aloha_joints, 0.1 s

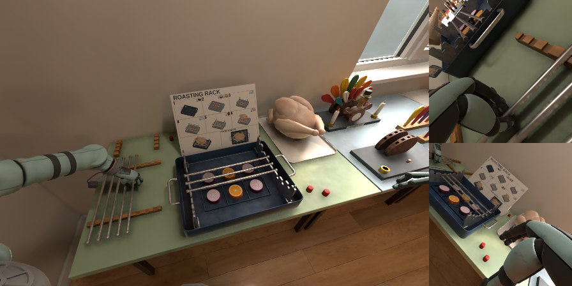R joints 16 68 10 105 124 -93 9, 441 -366 252, -5 19 -98, 77 64 9, 80, tips 12 -7 104, 17 85 105, 3 85 106. L joints 38 82 -64 77 140 -52 -66, 416 478 19, -8 15 -99, -48 86 17, 5, tips 13 -29 105, 19 -46 103, 4 -47 102. Torso joints 257. Base. Head 16 37. Camera 135 24 629, 70 22 -68, 27 -96 -3
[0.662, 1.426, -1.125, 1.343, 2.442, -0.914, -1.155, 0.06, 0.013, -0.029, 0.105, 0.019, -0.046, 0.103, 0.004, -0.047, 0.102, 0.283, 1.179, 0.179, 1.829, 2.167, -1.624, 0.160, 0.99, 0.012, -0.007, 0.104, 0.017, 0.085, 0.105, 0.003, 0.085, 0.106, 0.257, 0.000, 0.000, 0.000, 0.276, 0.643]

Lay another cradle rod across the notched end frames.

[0.671, 1.458, -1.122, 1.379, 2.442, -0.918, -1.124, 0.00, 0.013, -0.041, 0.101, 0.018, -0.040, 0.100, 0.003, -0.042, 0.099, 0.281, 1.179, 0.181, 1.830, 2.168, -1.624, 0.159, 0.99, 0.012, -0.007, 0.105, 0.017, 0.085, 0.105, 0.003, 0.085, 0.106, 0.257, 0.000, 0.000, 0.000, 0.275, 0.643]
